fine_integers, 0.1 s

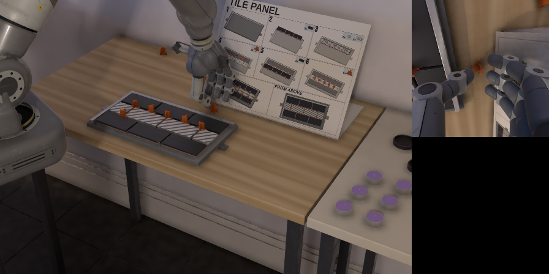R 639 52 51, 20 6 -98, 94 26 21, 19, tips 0 -22 176, 30 20 178, 0 20 178, -30 20 178. Base. Camera -239 -1129 906, 49 67 -56, 80 -60 -2
63939,5215,5050,18250,23860,2526,1945,0,-2249,17574,3034,1975,17756,0,2026,17762,-3034,2016,17792,0,0,0

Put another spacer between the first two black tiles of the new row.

63889,5266,4836,18234,23853,2531,1917,0,-2262,17568,3034,1953,17768,0,2034,17757,-3034,2025,17787,19,1,-3
